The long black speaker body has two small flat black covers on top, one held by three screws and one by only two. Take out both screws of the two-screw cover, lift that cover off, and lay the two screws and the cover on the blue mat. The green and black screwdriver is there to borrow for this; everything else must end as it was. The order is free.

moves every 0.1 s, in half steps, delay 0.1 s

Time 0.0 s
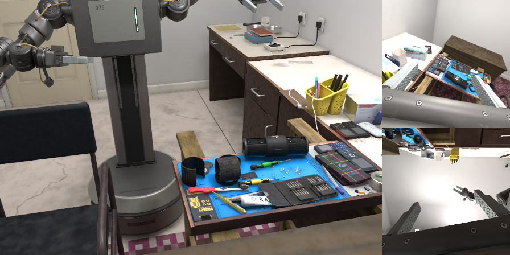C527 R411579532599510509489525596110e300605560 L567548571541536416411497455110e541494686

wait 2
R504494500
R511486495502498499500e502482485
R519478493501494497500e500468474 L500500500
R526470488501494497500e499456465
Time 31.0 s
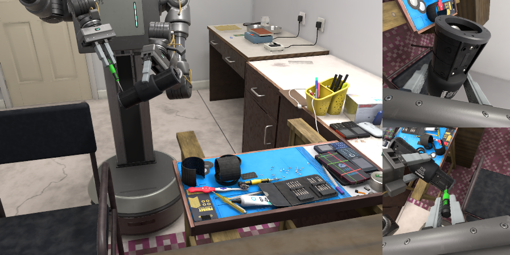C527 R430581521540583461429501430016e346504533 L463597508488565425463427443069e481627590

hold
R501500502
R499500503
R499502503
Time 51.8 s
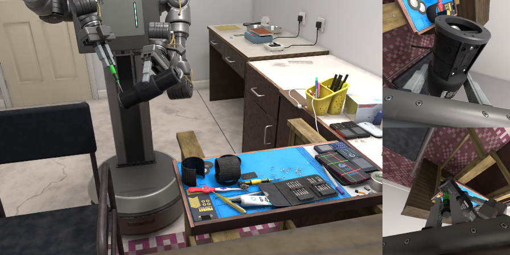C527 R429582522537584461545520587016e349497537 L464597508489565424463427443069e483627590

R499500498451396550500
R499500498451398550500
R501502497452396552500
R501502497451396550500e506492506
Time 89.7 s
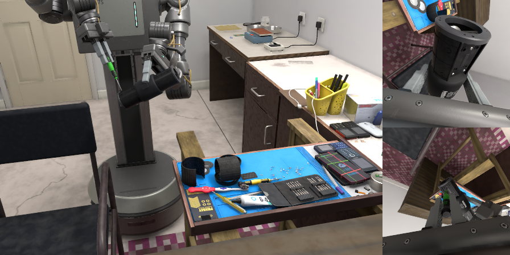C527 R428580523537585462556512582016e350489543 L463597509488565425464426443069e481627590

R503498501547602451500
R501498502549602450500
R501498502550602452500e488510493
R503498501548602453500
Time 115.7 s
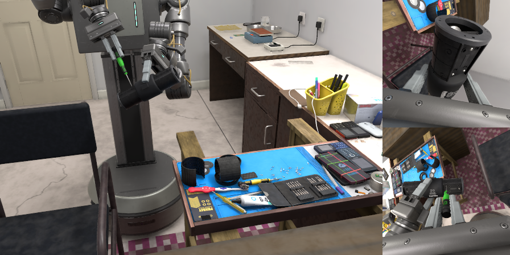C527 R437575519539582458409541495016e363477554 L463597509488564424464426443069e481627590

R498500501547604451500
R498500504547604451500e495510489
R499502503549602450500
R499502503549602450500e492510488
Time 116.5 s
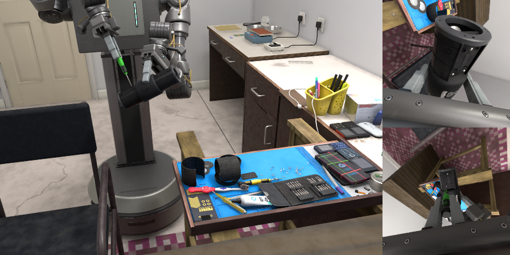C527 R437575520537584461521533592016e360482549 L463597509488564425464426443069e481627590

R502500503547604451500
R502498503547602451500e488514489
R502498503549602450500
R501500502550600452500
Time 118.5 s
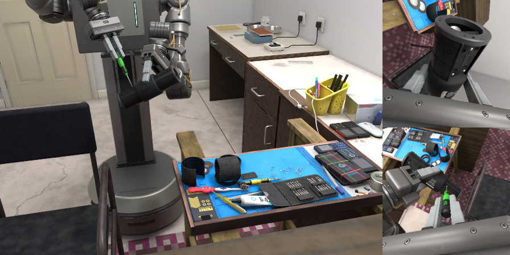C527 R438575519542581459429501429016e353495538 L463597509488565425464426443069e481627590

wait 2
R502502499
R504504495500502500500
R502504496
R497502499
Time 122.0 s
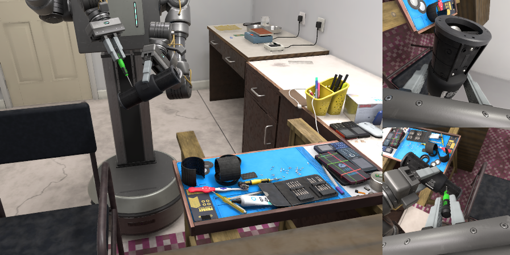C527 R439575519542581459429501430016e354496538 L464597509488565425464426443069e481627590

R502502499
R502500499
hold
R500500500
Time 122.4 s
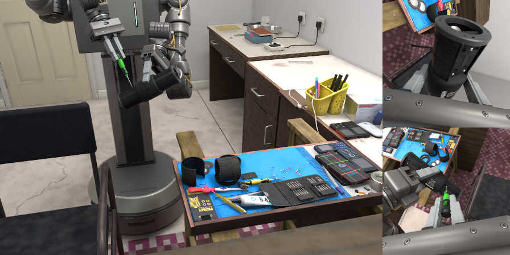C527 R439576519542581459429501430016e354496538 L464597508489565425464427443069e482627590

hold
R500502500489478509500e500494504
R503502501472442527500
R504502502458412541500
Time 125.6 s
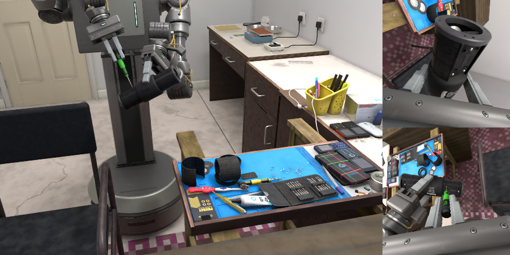C527 R439576519541581458411526463016e363479552 L464597508489565424464427443069e482627590

hold
hold
R498494504
R494490506502506496500
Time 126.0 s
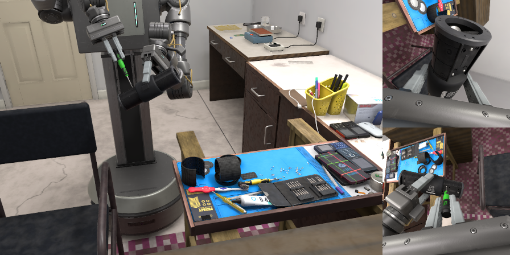C527 R439576518541581458411524460016e363479552 L464597508489565424464427443069e482627590

R494490506517538482500e497492507
R495494503535574466500e499498503
R497498502546598454500
R498500501550602452500
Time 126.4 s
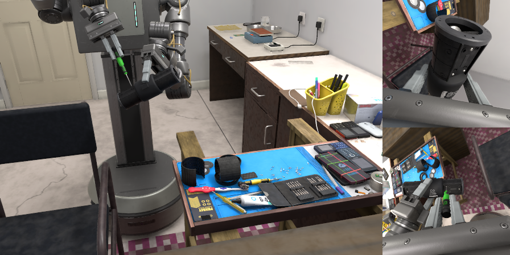C527 R437574519539581458409541495016e362478553 L463597509488564424464426443069e481627590

R498500501547602451500e496508490
R497500502547602451500
R498500504547602451500e496508490
R499502503549602450500
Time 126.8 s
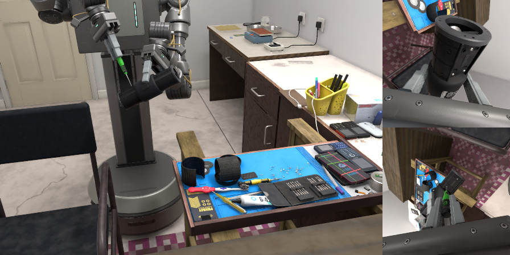C527 R437575519537583458448556564016e361480551 L463597509488565425464426443069e481627590

R499502503549602450500e492510488
R499502503550602452500
R500500504548602453500
R502500506548602453500
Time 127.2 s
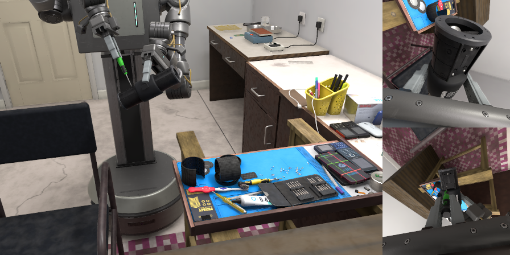C527 R437575520537584461522533592016e360482549 L463597509488564425464426443069e481627590

R502498503547602451500e487514487
R501498502549602450500
R501500502547600451500
R504498502548602453500e487516487
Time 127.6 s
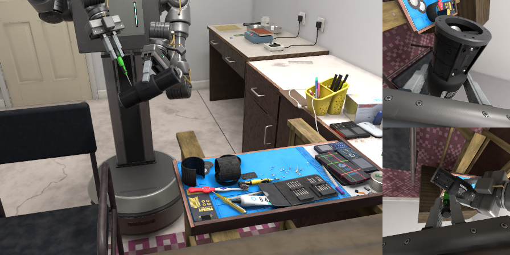C527 R437575520538585463581489558016e357485546 L463597509488565425464426443069e481627590

R503498501548602453500
R504498502549604450500e488514489
R503498501549602450500
R502498499550602452500
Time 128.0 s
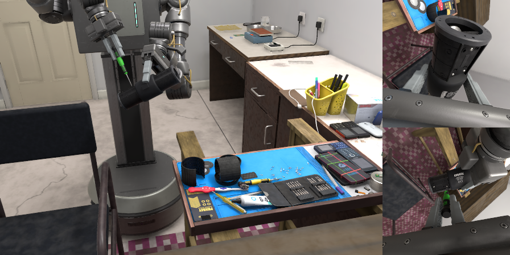C527 R438575520541584464587452486016e355489543 L463597509488565425464426443069e481627590

R502498499550602452500e491514489
R502498499548602453500
R502498499547602451500
R502500499549602450500e496514490
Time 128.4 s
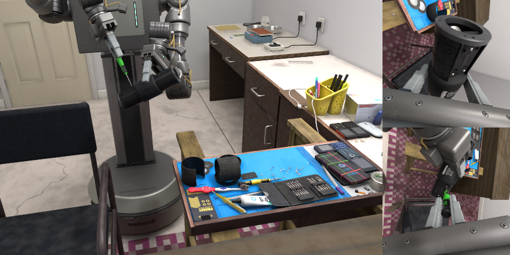C527 R438574520542583463536447423016e353492541 L463597509488565425464426443069e481627590

R499500498550602452500
R498500497550604452500
R499498498548602453500e503508493
R499498498545596455500
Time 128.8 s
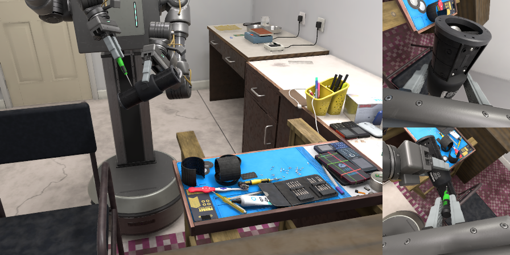C527 R438574519543581460461477411016e352495539 L463597509488565425464426443069e481627590

R500498500530564469500
R500500500
hold
R498500501500500500500
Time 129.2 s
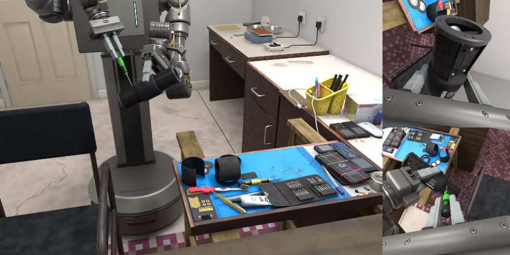C527 R438574519542581459429501429016e353496538 L463597509488565425464426443069e481627590

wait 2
R502500499
R502504496
R501504497
R498504501
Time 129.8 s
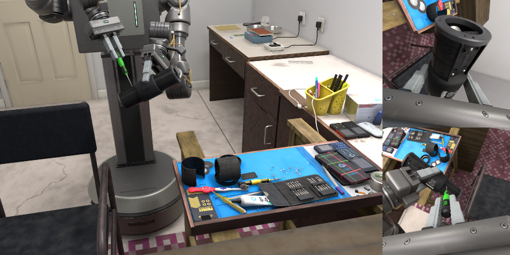C527 R439575519542581459429501429016e353496537 L463597509488565425464426443069e481627590

hold
R501500502
R501500502
R498500501
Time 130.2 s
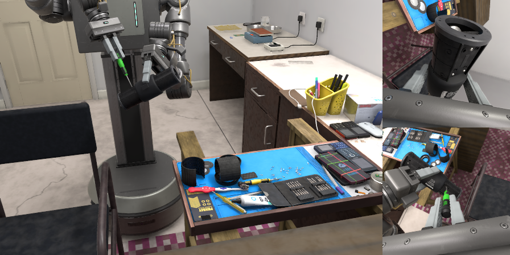C527 R438575519542581459429501429016e353497537 L463597509488565425464427443069e481627590

R501500502
hold
R501500502
hold
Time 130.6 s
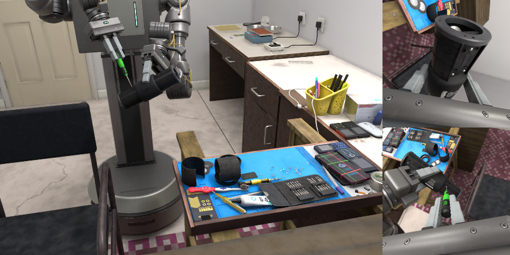C527 R438575519542581459429501429016e353497537 L463597509488565425464427443069e482627590

R500502500
R502502499
hold
R502502499
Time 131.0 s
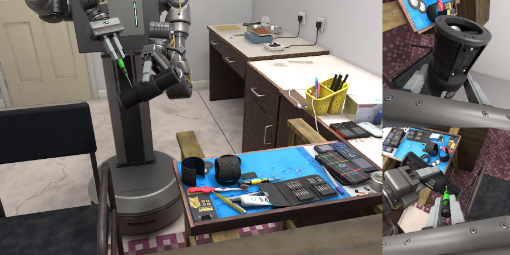C527 R439575519542581459429501429016e353497537 L464597508489565425464427443069e482627590

hold
hold
R500498500
R500496500
hold
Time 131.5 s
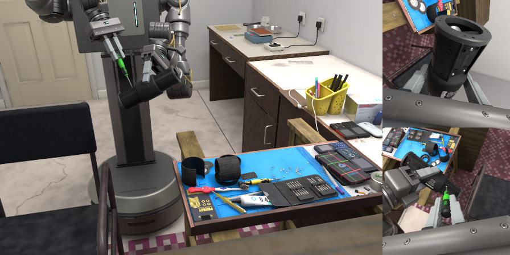C527 R439575519542581459429501429016e353497537 L464597508489565425464427443069e482627590

R498500501
R498500501
R501500502
R501500502500502500500
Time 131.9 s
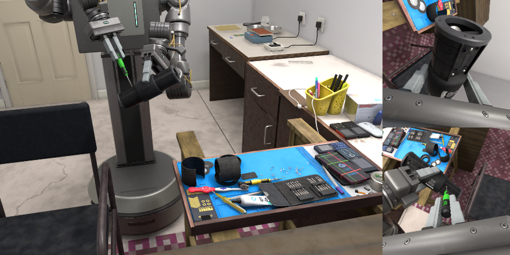C527 R438575519542581459429501429016e353497537 L463597509488564424464426443069e481627590

R499500503
hold
R501498502
R500500500
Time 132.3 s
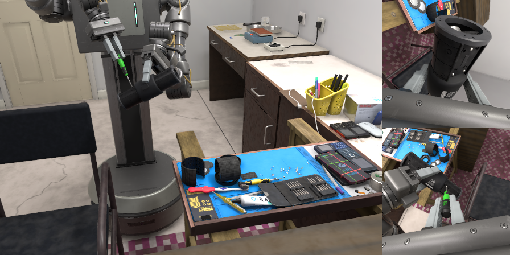C527 R439575519542581459429501430016e353497537 L463597509488565425464426443069e481627590

R498500501
R500502500
R502502499
hold
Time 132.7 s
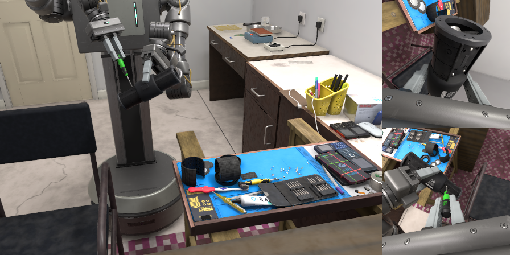C527 R439575519542581459429501430016e353497537 L463597509488565425464426443069e481627590

hold
hold
hold
R500502500481460519500e499494506
R503502501463422535500
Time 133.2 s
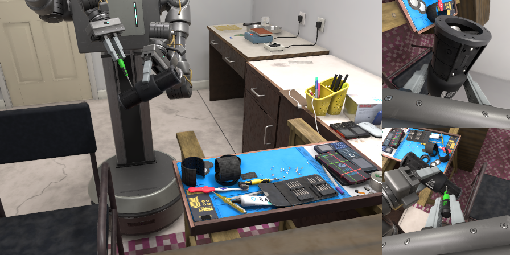C527 R439576519542581459429501430016e354497537 L464597508489565425464427443069e482627590

R504502502454402546500
R502502503452400547500e503488508
R502504503450396548500
R502504503450396548500
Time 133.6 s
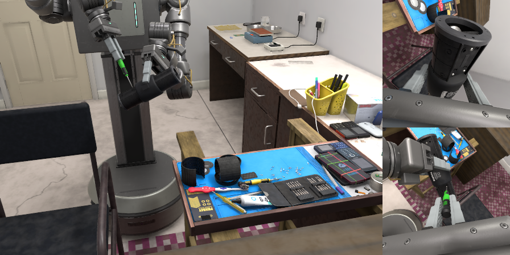C527 R439576519543582461483465408016e353495538 L464597508489565425464427442069e482627590

R499504503451396550500e508486509
R499502503453398549500
R499502503451398550500
R499504503452398547500e513482513
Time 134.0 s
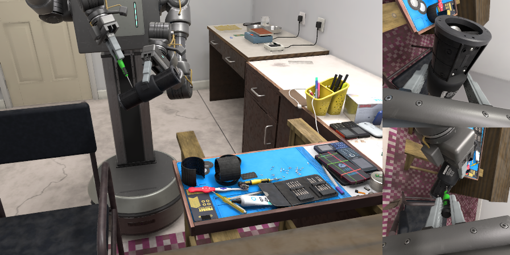C527 R439576519542583463556445438016e354492540 L464597508489565425463427443069e482627590

R498504501450396548500
R498504501451396550500
R498504501451398550500
R498504501453398549500e517482515
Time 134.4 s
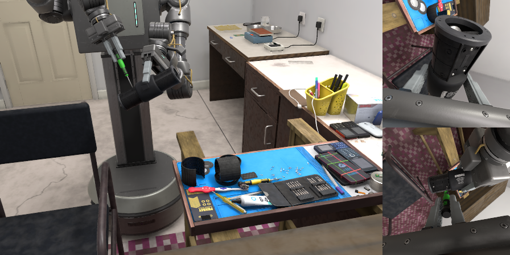C527 R439576520540584464591461510016e356489543 L464597508489565425463427443069e482627590

R497502499453398549500
R497502499451396550500
R499502498451398550500e517482515
R499502498451398550500
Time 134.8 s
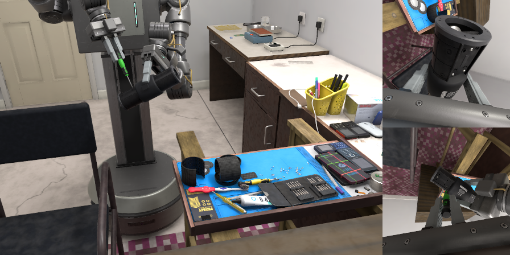C527 R438576520538585462567503574016e359485546 L464597508489565425464427443069e482627590

R499502498451396550500e515482516
R499502498451396550500
R501500497451398550500
R501500497453398549500e513488513
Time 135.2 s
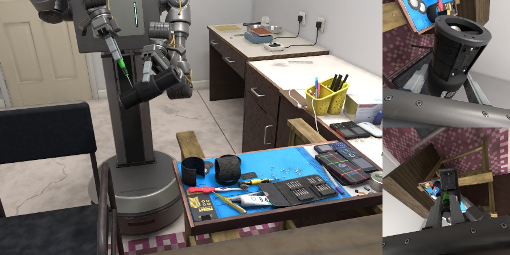C527 R438576519537584460498544590016e361482549 L464597508489565425464427443069e482627590

R501500497451398550500
R502500499451398550500
R502502499451398550500e509492511
R502502499453398549500
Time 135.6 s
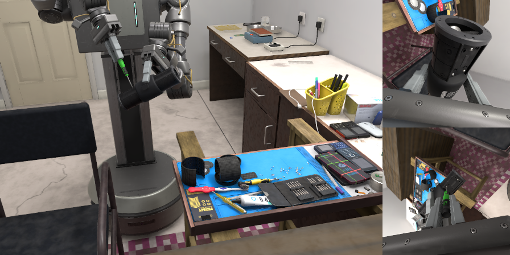C527 R438576519538582458430555546016e363479552 L464597508489565424464427443069e482627590

R502500499451398550500e505492511
R503500501454404546500
R503500501470436531500
hold
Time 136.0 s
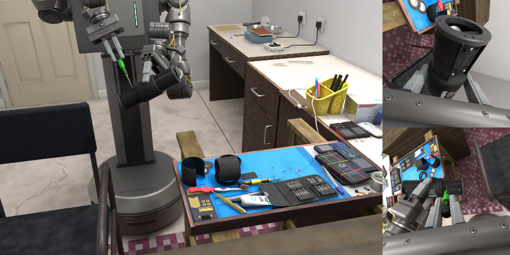C527 R438576519540581458409531473016e363478553 L464597508489565425464427443069e482627590

R502502499497494502500
hold
hold
hold
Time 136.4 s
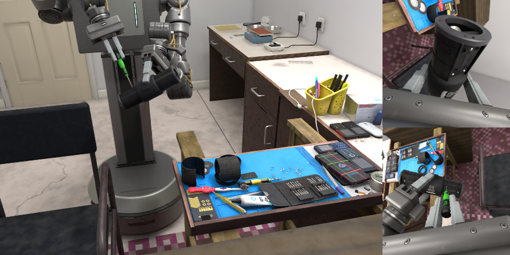C527 R439576519541581458412524460016e363478553 L464597508489565425464427443069e482627590

R497496502
R494490506503508498500e498490511
R493490504520540483500e498490508
R495494503535574466500e501498502
R497498502545596455500
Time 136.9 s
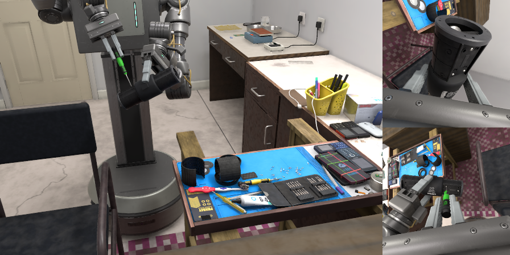C527 R438574519540581458408533477016e363477555 L463596509488564424464426443069e481627590

R498502501547602451500
R498500501547602451500e496508490
R497500502549602450500
R498500504549602450500e494508490
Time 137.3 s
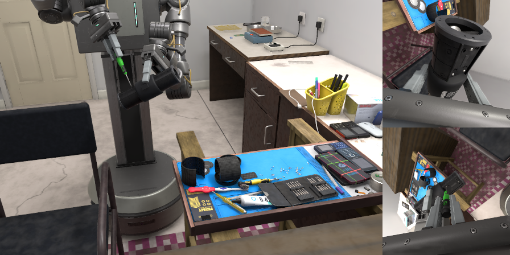C527 R437575519537583458433556550016e362478553 L463597508488565425464426443069e481627590

R498502504547602451500
R500500504547602451500
R500500504548602453500e490514488
R502500503550602452500
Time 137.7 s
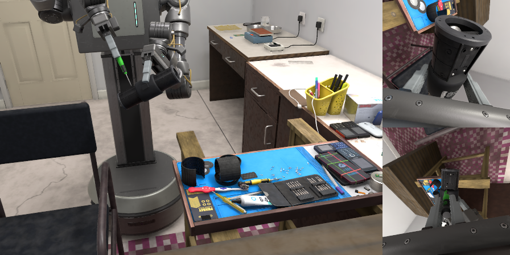C527 R437575520537584460502543590016e361480550 L463597509488564425464426443069e481627590

R502500503549602450500e489514486
R502500503549602450500
R500500504549604450500
R501500502548602453500e487516487
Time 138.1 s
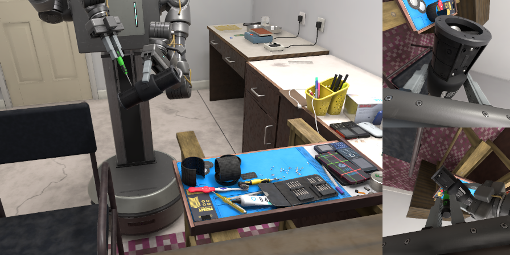C527 R437575520538585463570501572016e358483547 L463597509488564425464426443069e481627590

R504498502548602453500
R503498501548602453500
R503498501547602451500e486516485
R503498501549602450500
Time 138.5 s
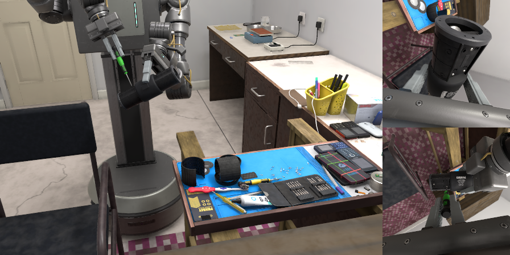C527 R438575521540584464591460506016e356487545 L463597509488565425464426443069e481627590

R503496501549602450500e488514489
R502498499550602452500
R502498499550602452500e494512490
R501500497550602452500
